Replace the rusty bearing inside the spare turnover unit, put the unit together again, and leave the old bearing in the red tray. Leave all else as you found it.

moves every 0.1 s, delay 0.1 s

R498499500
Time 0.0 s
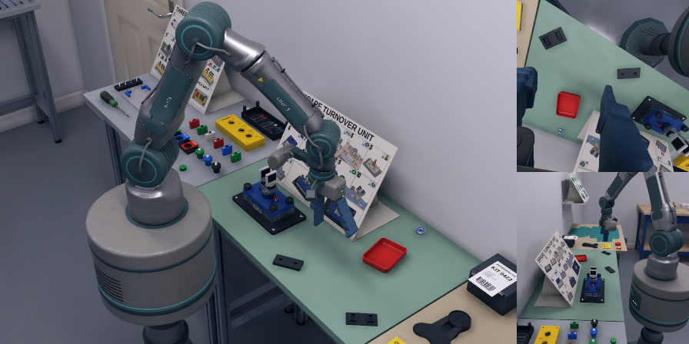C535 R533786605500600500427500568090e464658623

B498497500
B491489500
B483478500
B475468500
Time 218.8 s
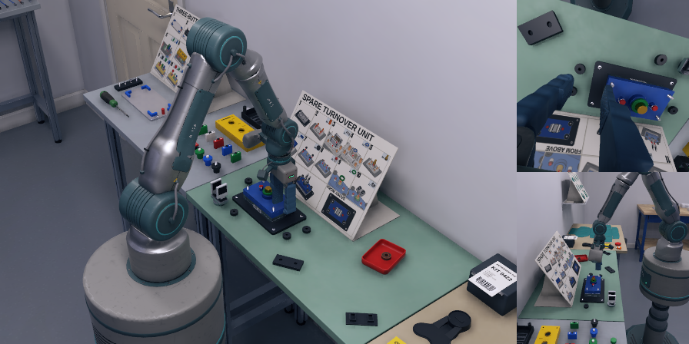C535 R508812655498600502433497574047e474667619

R502523478499449499500
R501525479499450498500
R501523481500455498500
R501513488500472499500
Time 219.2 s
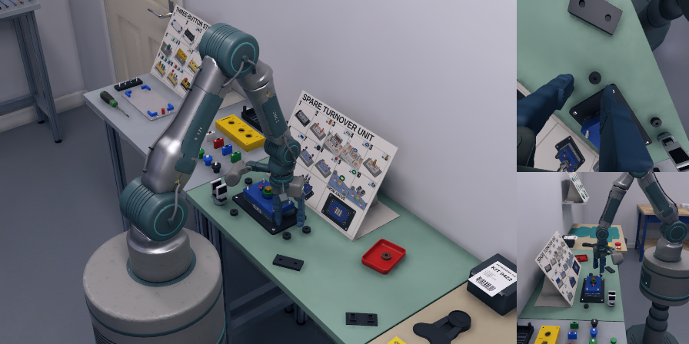C535 R509822646500600500400500508047e481672621

R500503495499490500500
hold
hold
R499499500
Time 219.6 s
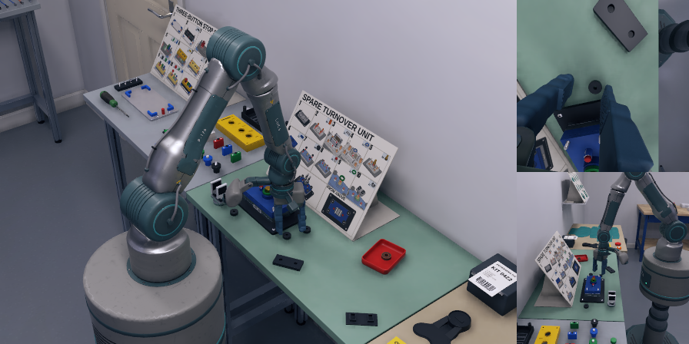C535 R510825644500600500400500492047e482672621

hold
hold
R498499500
hold
R499499500
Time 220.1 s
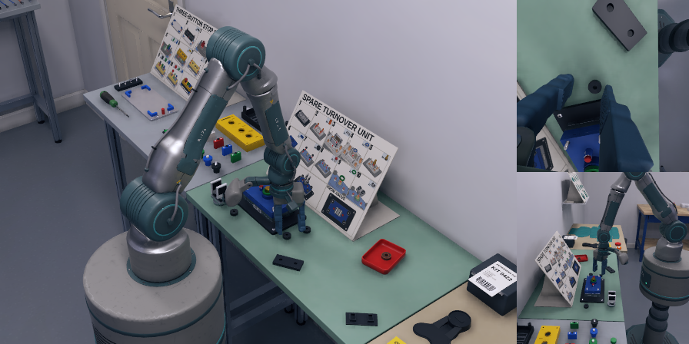C535 R510825644500600500400500492047e482672621

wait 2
R499501500500500500482
R500504500
R500505500
R499505499
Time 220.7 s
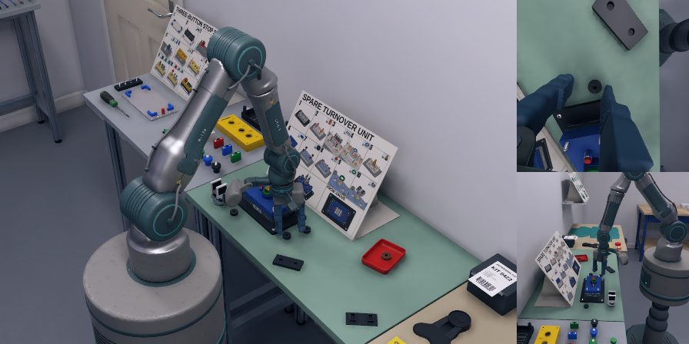C535 R510826644500600500400500492037e483674622

R499508499
R499511500
R500510500
R500506500
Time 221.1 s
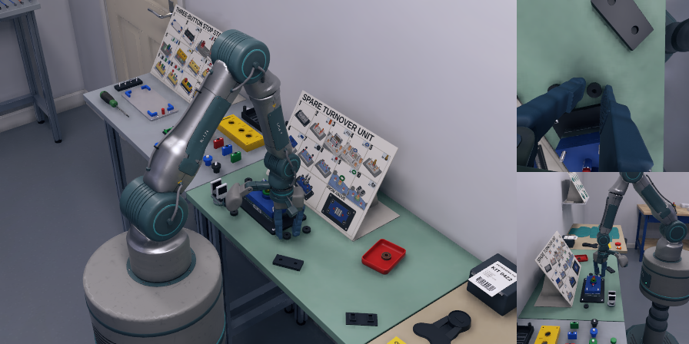C535 R510830644500600500400500492029e485677625

R501502500
hold
hold
R499499499
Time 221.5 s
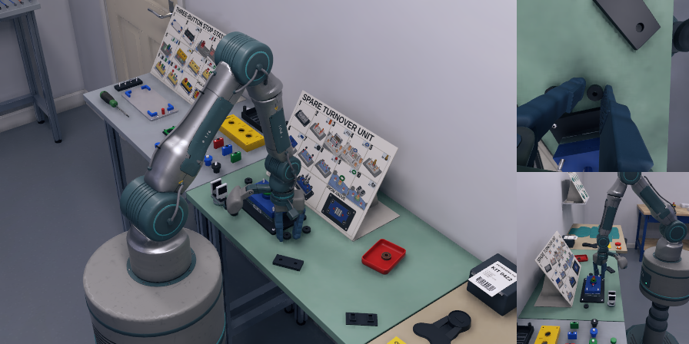C535 R510832644500600500400500492029e486677625

hold
hold
R499499500500500500471
hold
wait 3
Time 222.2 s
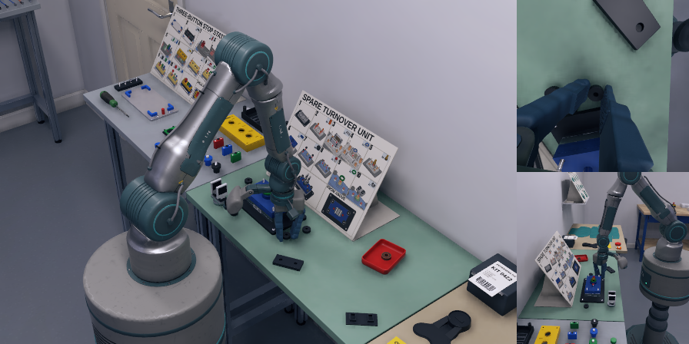C535 R510832644500600500400500492022e486677625

hold
R499492500501494500500
R499481501501484500500
R499474503500472500500
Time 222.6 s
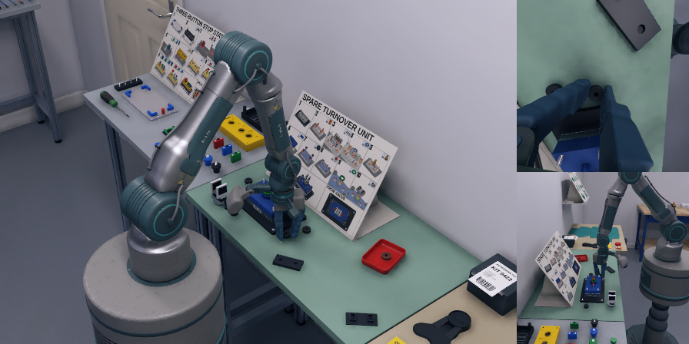C535 R510828645500600501402500481022e484675623

R496475507499461500500
R495478511500455500500
R494480514500454500500
R493481515500454500500
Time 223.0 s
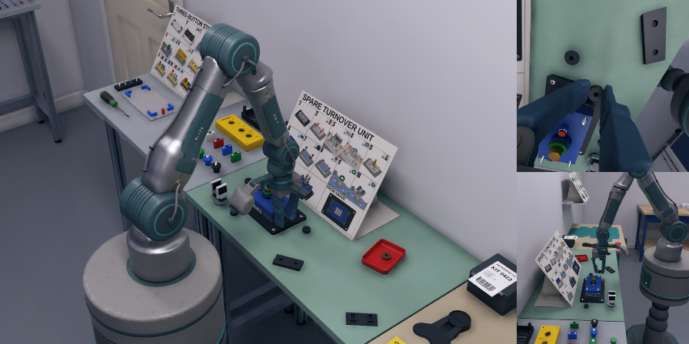C535 R508819649500600500432500427022e477669621

R492483515500454500500
R492488516501454500500
R491494518501454500500
R493498515500465500500
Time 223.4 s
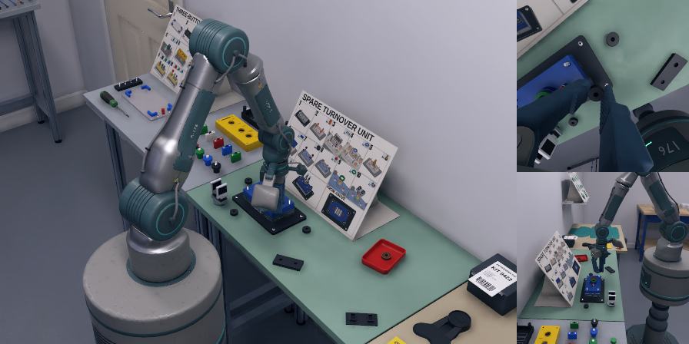C535 R505814657500600500495500400022e472667622

R496500507500483500500
hold
hold
hold
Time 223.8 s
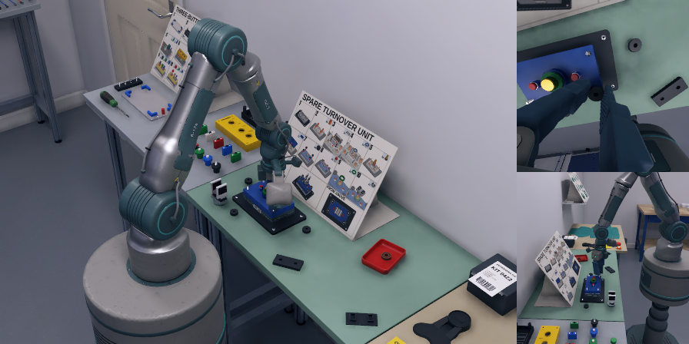C535 R504814658500600500510500401022e471668623

hold
R500502499
R500505499
R499507499
R499507500
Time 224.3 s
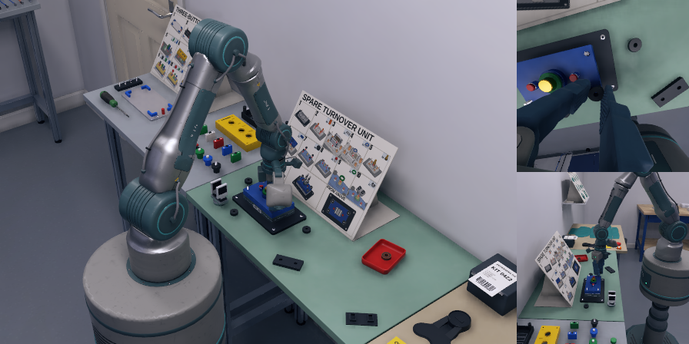C535 R504816658500600500510500400022e473669624

R499504499
R500502499
hold
hold
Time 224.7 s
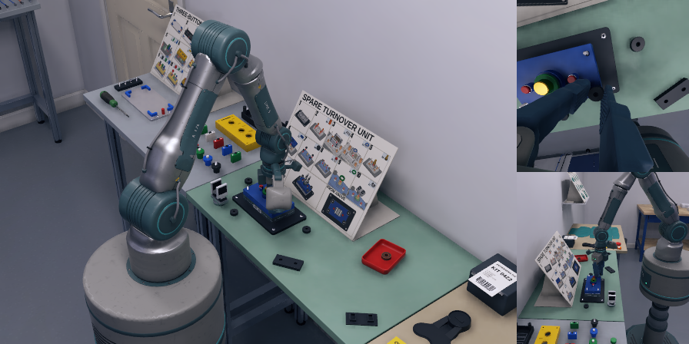C535 R504818659500600499510499400022e473670625

R498499499501525499500
R495499500501550499500
R495499501501559500500
R495499502501559500500
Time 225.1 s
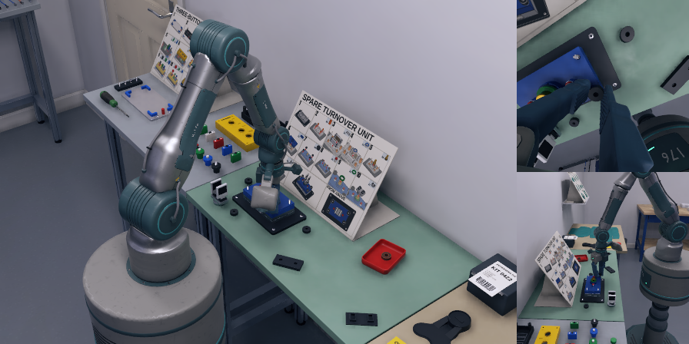C535 R503818659501600499463500407022e472669626

R496499503501560500500
R497499504501560500500
R498499505501559500500
R499499505501559500500
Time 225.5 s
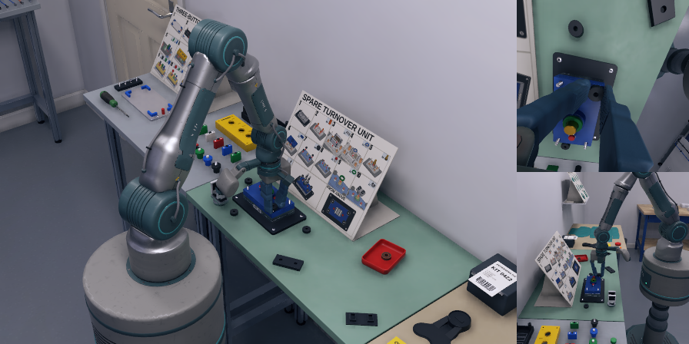C535 R501818660500600499405500470022e472670627

R501499505501560499500
R502499505501560499500
R503499504500560499500
R504499503500559499500
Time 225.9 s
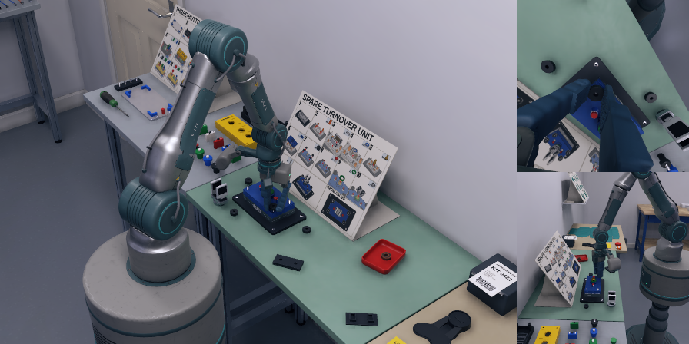C535 R502818663499600500417499556022e472670628

R505499502500559498500
R506499501500559498500
R506499500499559499500
R506499499499559499500
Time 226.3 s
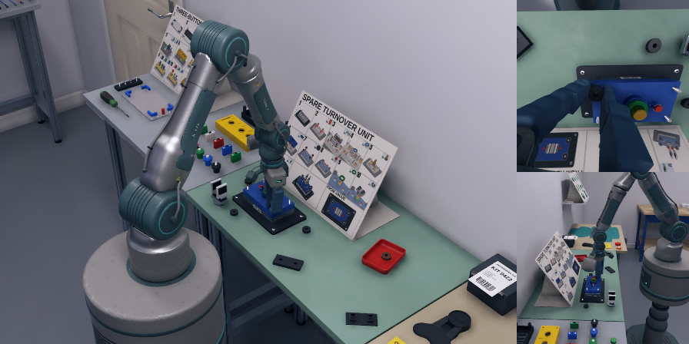C535 R504818664499600501492499600022e473671628

R506499497499559499500
R505499496499559499500
R505499495498560499500
R504499495498556499500
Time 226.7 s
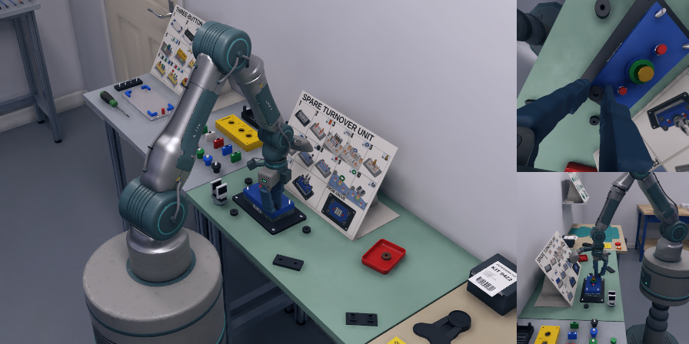C535 R506818663499600501573500569022e474671627

R502499496499534499500
R501499498499512500500
hold
hold
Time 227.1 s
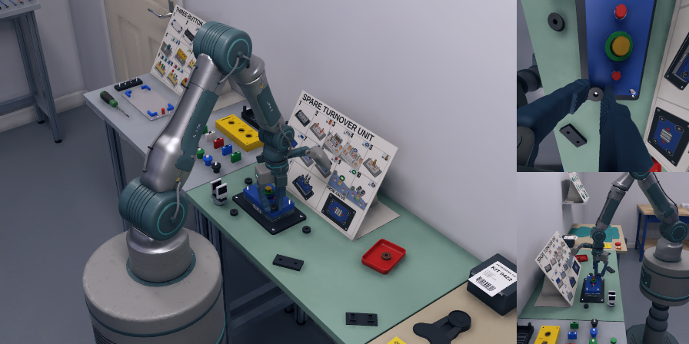C535 R506818662500600501595500532022e474671627

R501499500499499500510
R502498500499495500507
R501497503500474500500
R498496504500452500500
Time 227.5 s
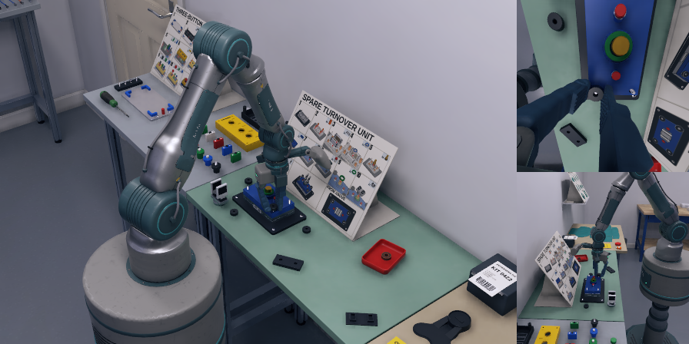C535 R507818663500600500592500538032e474671627

R494496505500441500500
R493496504500440500500
R492496502500440501500
R492495500500440501500
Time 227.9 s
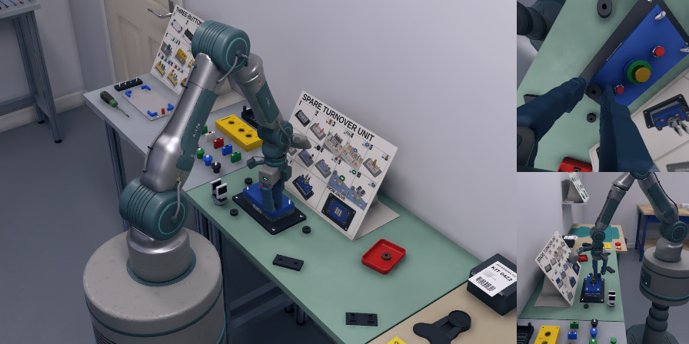C535 R505816665501600500531500595029e472670628

R492496498500440501500
R492498497500441501500
R493499496501441501500
R495499495501440501500
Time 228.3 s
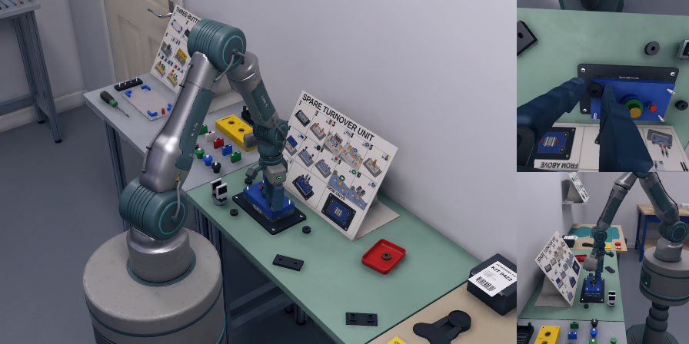C535 R502816664500600500445500584029e470669627

R496499493500440500500
R497499492500441500500
R498499492500441500500
R499499491500441501500
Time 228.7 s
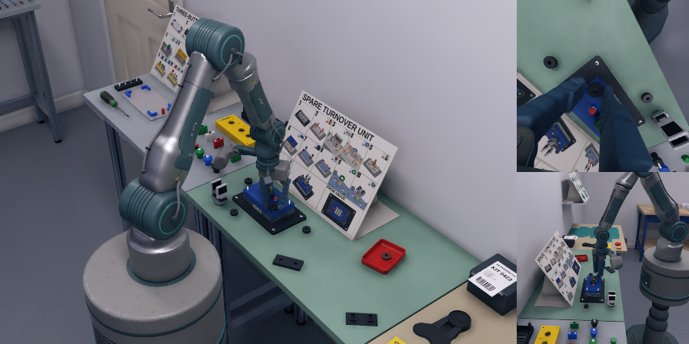C535 R501816662500600501400500510029e470668626

R501499491499440500500
R502499492500440500500
R504499493500440500500
R506499494500441500500
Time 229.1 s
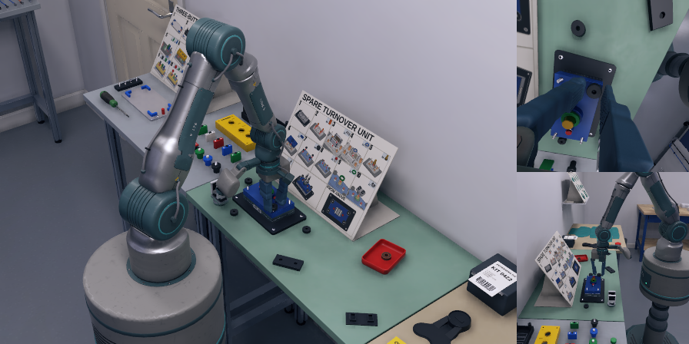C535 R501816658500600501430500428029e471668624

R507499496500441500500
R507499498500440500500
R508499500500440499500
R507499501500444499500
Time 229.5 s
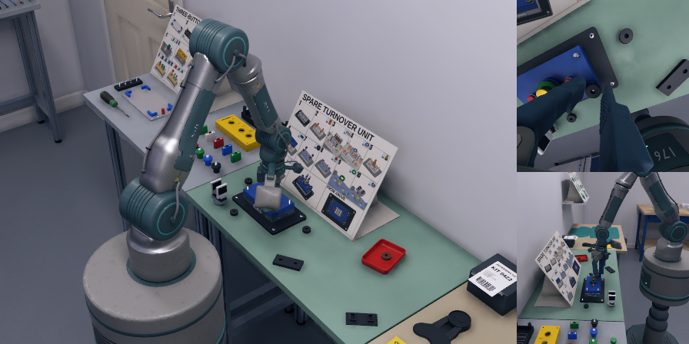C535 R505816657499600500513501401029e473668623

R503503502500465499500
R499506503
hold
R499501500
